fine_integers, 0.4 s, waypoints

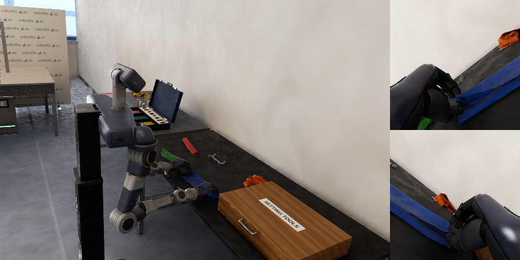R 498 -135 882, 71 10 -70, 68 15 72, 16, tips 15 31 124, 21 62 125, 4 62 125, -13 62 121, -27 64 110. L 474 134 882, 71 10 -70, -70 -4 -71, 15, tips 15 -31 124, 21 -62 125, 4 -62 126, -13 -63 122, -27 -65 110. Base. Camera -288 -1385 1799, 43 83 -35, 90 -43 8
49778,-13489,88165,15871,19204,7794,1574,1511,3133,12418,2088,6228,12498,422,6187,12524,-1302,6211,12138,-2723,6387,10962,47443,13441,88229,-17994,16565,-6534,1542,1520,-3147,12420,2095,-6200,12528,398,-6178,12551,-1285,-6263,12187,-2712,-6472,10958,0,0,0

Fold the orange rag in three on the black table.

49779,-13453,88129,16077,19457,7498,1581,1448,3091,12422,2088,6281,12527,464,6175,12507,-1300,6219,12136,-2718,6405,10965,47436,13426,88222,-18286,16824,-6282,1493,1522,-3145,12445,2116,-6274,12571,396,-6166,12553,-1286,-6271,12185,-2704,-6482,10957,-4,-45,-1
